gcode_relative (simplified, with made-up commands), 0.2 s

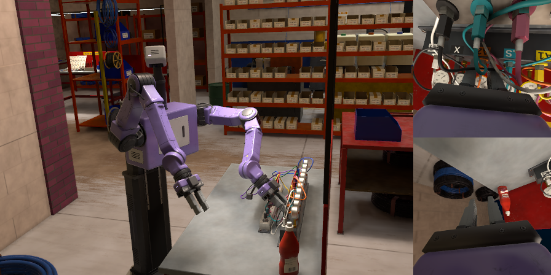R 573 -292 187, 68 -6 -73, 9 100 0, 27. L 694 75 88, 75 15 -64, -18 98 1, 27. Base. Camera 1528 -1254 859, -66 70 -29, 73 68 -5

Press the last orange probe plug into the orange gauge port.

T2 G91 G1 X0.0 Y0.0 Z1.0 A0.0 B0.0 C0.0 S31.7
